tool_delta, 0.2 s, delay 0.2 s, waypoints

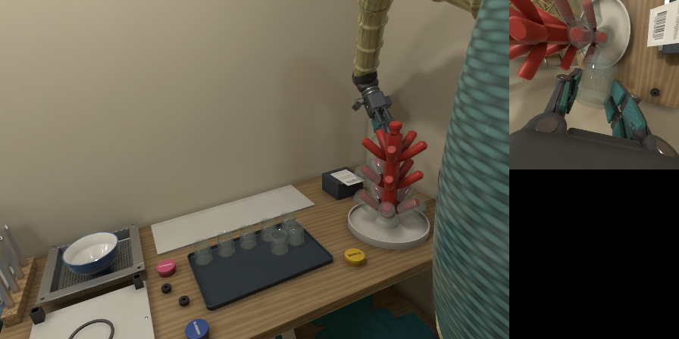R 423 416 1100, 19 78 -59, 10 59 80, 50. Camera 673, -4 42 91, 100 9 0

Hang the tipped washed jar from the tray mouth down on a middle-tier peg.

R463476516512487509491
